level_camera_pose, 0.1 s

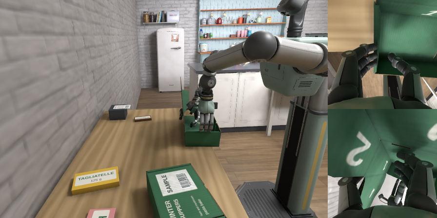R 125 490 1155, -47 53 -71, 87 43 -25, 57, tips 0 -39 145, 23 41 146, 0 36 146, -23 36 146. L 194 442 945, -2 100 -2, 5 2 100, 24, tips 0 23 145, 23 -20 145, 0 -19 145, -23 -19 144. Base. Camera 541, -1 34 94, 100 3 0
R531623539453553429587543475057t500500500i500500500m500500500r500500500 L548610486498600498505502600024t500500500i500500500m500500500r500500500 B500500500

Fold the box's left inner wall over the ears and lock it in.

R531624539453554430587543475056t500501500i500502500 L549615487498600501506500600031t500502500i500495503m500493504r500492505
